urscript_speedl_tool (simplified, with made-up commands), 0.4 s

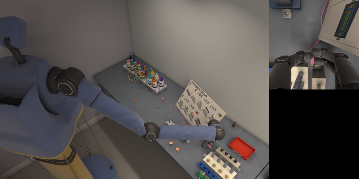R 425 1378 734, 0 100 1, 82 -1 57, 0, tips 0 -14 161, 15 1 159, -15 11 161. Base. Camera 1402, -7 70 71, 99 10 0

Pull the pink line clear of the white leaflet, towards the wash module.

speedl(in_tool([0.004, -0.023, -0.007, 0.00, 0.00, 0.00]), a=5)
rq_move(255)
set_thumb([0.000, 0.000, 0.000])
set_index([0.000, 0.000, 0.000])
set_middle([0.000, 0.000, 0.000])
set_base([0.000, 0.000, 0.000])
